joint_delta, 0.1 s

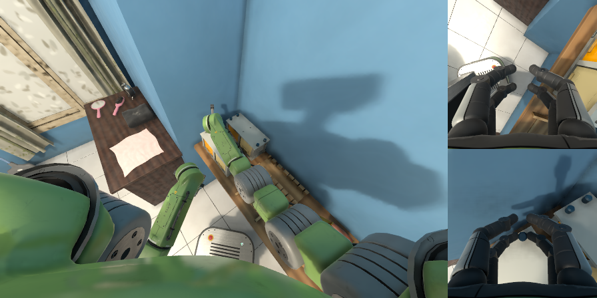R joints -36 32 23 38 145 61 -80, 700 179 1000, 68 19 -71, 27 -96 0, 13, tips 18 -14 146, 18 14 147, -18 15 147, -18 -15 147. L joints -11 -61 62 100 26 -109 -150, 334 192 937, 22 12 -97, 94 -27 18, 20, tips 19 18 147, 18 -18 147, -18 -18 147, -18 18 146. Torso joints 819. Base. Camera 102 14 1653, 54 9 -84, 17 -99 0

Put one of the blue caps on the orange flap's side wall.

R500504494496501493505500t500499500i500499500m500492498r500508497 L500500500500500500500501i500499499m500500500r500500500 B500500500
